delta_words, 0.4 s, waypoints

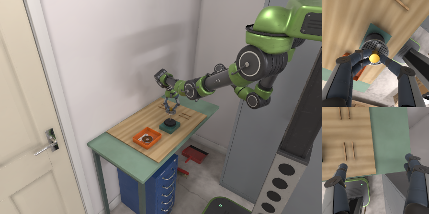R 324 771 1398, -26 91 33, 62 -11 78, 126, tips 0 -75 145, 12 74 147, -12 74 146. L 84 767 1204, 0 100 -1, 97 0 -23, 16, tips 0 17 145, 12 -16 146, -12 -16 147. Base. Camera 1795, 1 53 85, 100 -2 0

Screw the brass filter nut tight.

R near 1t500500500i500500500m500500500 L left 1 ccw 2t500501500i500499500m500499500
